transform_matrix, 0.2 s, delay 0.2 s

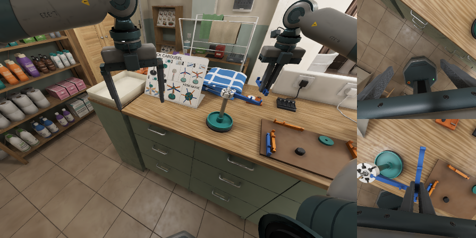R 522 -543 243, 0 0 -100, -44 -90 0, 11. L 521 -17 285, 0 0 -100, 0 -100 0, 128. Base. Camera 134 -28 541, 71 -22 -67, -30 -96 0
right matrix: 0.899 -0.437 -0.005 0.522 -0.437 -0.899 0.001 -0.543 -0.004 0.001 -1.000 0.243; gripper: 0.011
left matrix: 1.000 0.000 0.000 0.521 0.000 -1.000 0.003 -0.017 0.000 -0.003 -1.000 0.285; gripper: 0.128
base: 0.000 0.000 0.000

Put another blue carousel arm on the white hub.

right matrix: 0.960 -0.278 0.000 0.620 -0.278 -0.960 -0.002 -0.454 0.000 0.002 -1.000 0.261; gripper: 0.000
left matrix: 1.000 0.000 -0.001 0.522 0.000 -1.000 0.003 -0.017 -0.001 -0.003 -1.000 0.285
